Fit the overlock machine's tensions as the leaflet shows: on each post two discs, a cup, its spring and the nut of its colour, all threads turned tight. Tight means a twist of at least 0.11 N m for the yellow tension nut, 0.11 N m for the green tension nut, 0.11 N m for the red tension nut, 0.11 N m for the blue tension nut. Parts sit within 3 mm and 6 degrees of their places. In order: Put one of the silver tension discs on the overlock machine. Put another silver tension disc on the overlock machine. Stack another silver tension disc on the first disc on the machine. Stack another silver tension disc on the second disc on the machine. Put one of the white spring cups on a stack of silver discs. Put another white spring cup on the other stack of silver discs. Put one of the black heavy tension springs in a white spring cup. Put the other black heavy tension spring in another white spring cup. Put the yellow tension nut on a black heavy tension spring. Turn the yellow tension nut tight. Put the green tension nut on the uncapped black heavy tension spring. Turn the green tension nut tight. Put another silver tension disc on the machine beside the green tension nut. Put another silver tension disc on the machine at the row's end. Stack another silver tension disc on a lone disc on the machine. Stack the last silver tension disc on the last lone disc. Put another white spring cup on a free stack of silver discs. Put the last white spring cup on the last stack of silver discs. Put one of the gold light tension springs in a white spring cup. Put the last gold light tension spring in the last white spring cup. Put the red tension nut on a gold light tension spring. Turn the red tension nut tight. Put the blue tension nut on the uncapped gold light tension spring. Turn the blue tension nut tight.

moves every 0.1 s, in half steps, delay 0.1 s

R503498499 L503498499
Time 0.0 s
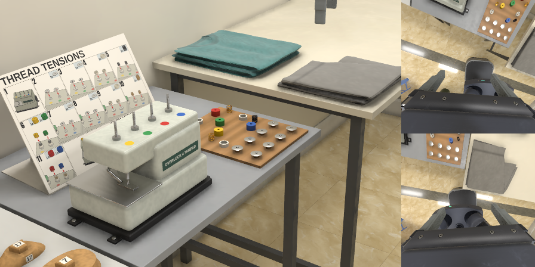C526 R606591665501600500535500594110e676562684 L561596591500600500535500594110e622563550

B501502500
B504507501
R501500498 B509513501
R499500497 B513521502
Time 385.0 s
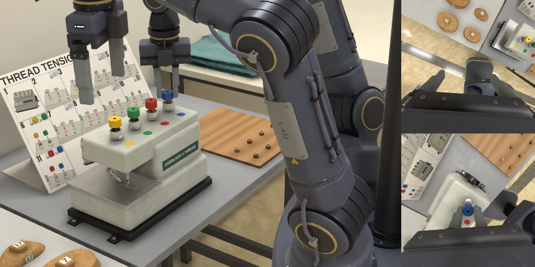C526 R476644603500600500599500486025e545563574 L458596497500600500528500596110e522563460

R503500499500612500500
R503500499500610500500e478510451
R503500499500610500500
R503500499500592500500
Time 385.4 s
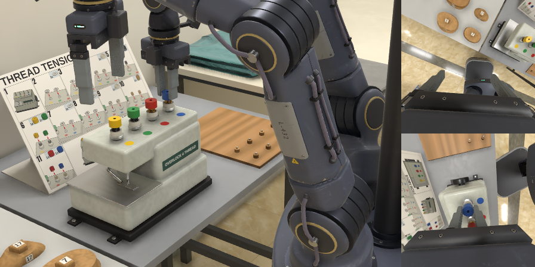C526 R476644603500600500551500414025e541565565 L458596497500600500528500596110e522563459

R503500499500568500500
R503500499500552500500
R503500499500548500500
R504500500500546500500
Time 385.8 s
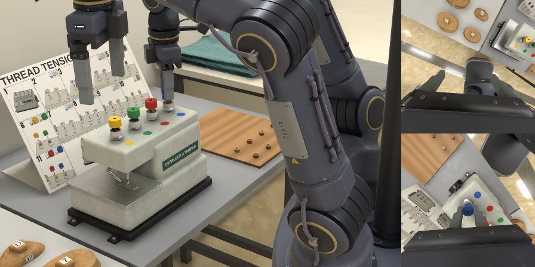C526 R476644603500600500519500402024e539567559 L458596497500600500528500596110e522563459

R503500499500546500500
R503500499500546500500
R503500499500546500500
R503500499500538500500
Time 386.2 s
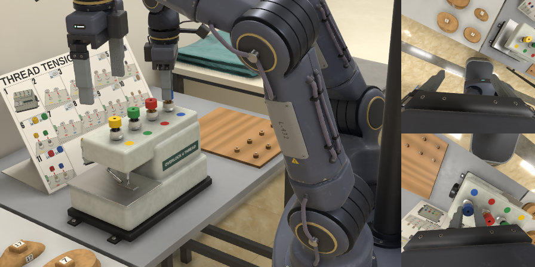C526 R476644603500600500486500401024e537568556 L458596497500600500528500596110e522563459

R503500499500526500500
R503500499500520500500
R503500499500518500500
R503500499500516500500
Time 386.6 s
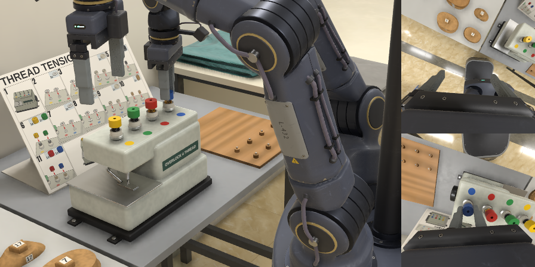C526 R476644603500600500471500404024e536569554 L458596497500600500528500596110e522563459

R502498501500498500500
hold
hold
hold
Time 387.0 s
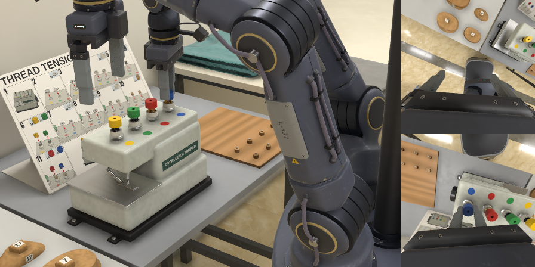C526 R476644603500600500471500404024e536570554 L458596496500600500528500596110e522563459

hold
R503498499500498500513
hold
hold
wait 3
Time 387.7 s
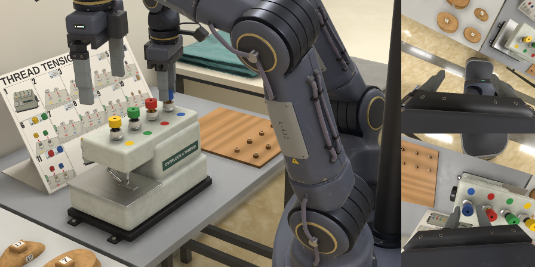C526 R476643602500600500471500404037e536569554 L458596496500600500528500596110e522563459

hold
R502490501
R502478501
R504458500
R508442495
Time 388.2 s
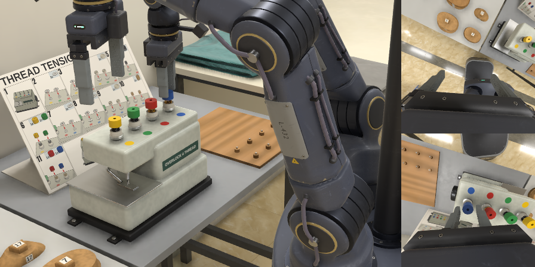C526 R476637602500600500471500404037e537569554 L458596496500600500528500596110e522563459

R523438483
R540446472
R554462464e555484473
R557474461e548496458
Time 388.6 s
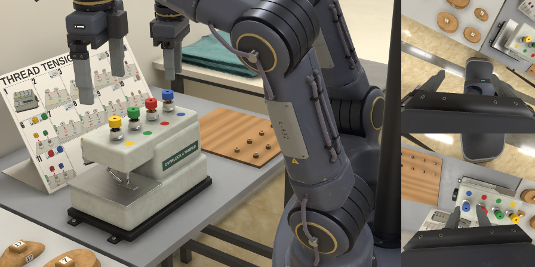C526 R483628597499600501471500404037e547565551 L458595496500600500528500596110e522563459

R547482466e535502457
R532488478
R517494489
hold
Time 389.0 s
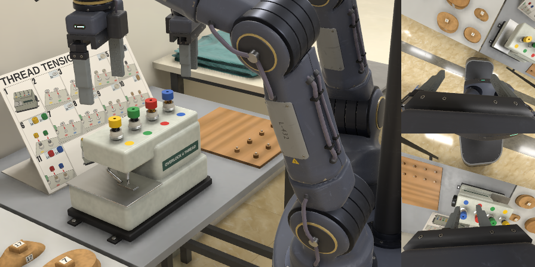C526 R490625592499600501471500404037e553565545 L458596496500600500528500596110e522563460

hold
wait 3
R504500501
hold
hold
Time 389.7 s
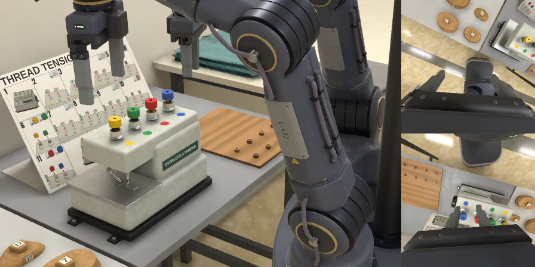C526 R490626592500600500471500404037e553565545 L458596496500600500528500596110e522563459

R502498501
hold
hold
hold
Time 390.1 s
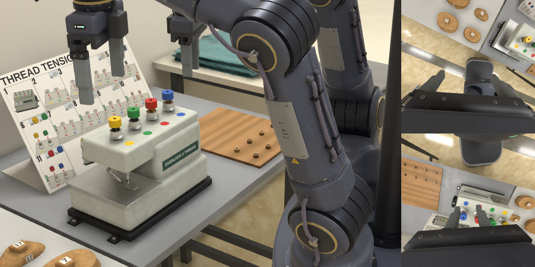C526 R490625592500600500471500404037e553565545 L458596496500600500528500596110e522563459

hold
hold
hold
hold
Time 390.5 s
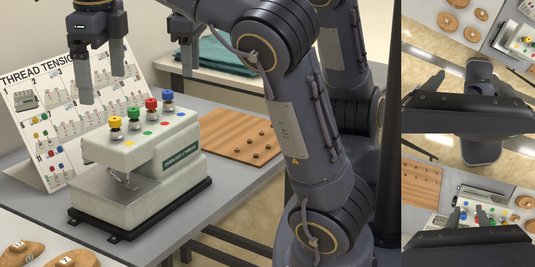C526 R490625592500600500471500404037e553565545 L458596496500600500528500596110e522563459

done
